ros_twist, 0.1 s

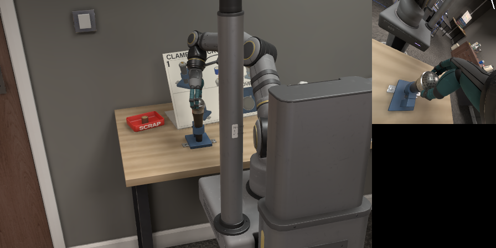R 458 116 158, 0 0 -100, -90 45 0, 47, tips 13 8 105, 18 69 106, 4 68 106. Base. Camera -868 413 706, 89 -17 -42, -21 -98 -5

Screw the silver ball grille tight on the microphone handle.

twist: {linear: {x: -0.001, y: -0.007, z: 0.009}, angular: {x: -0.01, y: -0.01, z: -2.00}}
gripper: {position: 0.030}
thumb: {thumb_x: 0.011, thumb_y: 0.103, thumb_z: -0.041}
index: {index_x: -0.009, index_y: -0.070, index_z: -0.012}
middle: {middle_x: 0.000, middle_y: -0.036, middle_z: -0.003}
cmd_vel: {linear: {x: 0.000, y: 0.000}, angular: {z: 0.00}}
